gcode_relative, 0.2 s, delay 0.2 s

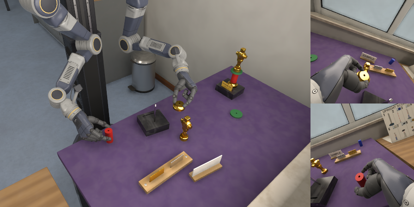R 380 -160 49, 38 73 -57, 89 -46 0, 32, tips 15 14 124, 15 79 125, 6 44 75, -10 40 66, -22 39 60. L 484 127 133, 29 -77 -57, -93 -36 0, 18, tips 15 -24 124, 15 -68 125, 6 -45 63, -10 -42 56, -22 -42 51. Base. Camera 992 -453 774, -57 50 -65, 63 78 5

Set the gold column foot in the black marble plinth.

T1 G91 G1 X0.0 Y-0.3 Z-0.1 A0.0 B0.0 C0.0 S32.3
T2 G91 G1 X-16.6 Y-27.0 Z12.5 A0.2 B0.1 C-2.8 S2.4
